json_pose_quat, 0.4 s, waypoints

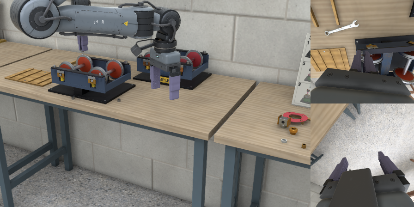R 160 -247 210, 0 0 -100, 0 -100 0, 94. L 210 553 151, -1 0 -100, 27 -96 0, 12. Base. Camera -439 -1191 638, 47 79 -39, 86 -52 0
{"right": {"position": [0.160, -0.247, 0.210], "rotation": [0.000, -1.000, 0.002, -0.001], "gripper": 0.094}, "left": {"position": [0.210, 0.553, 0.151], "rotation": [0.001, 0.991, 0.135, -0.003], "gripper": 0.012}, "base": [0.000, 0.000, 0.000]}

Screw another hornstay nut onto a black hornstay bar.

{"right": {"position": [0.160, -0.247, 0.211]}, "left": {"position": [0.210, 0.553, 0.149], "rotation": [0.000, 0.991, 0.135, 0.001], "gripper": 0.010}}
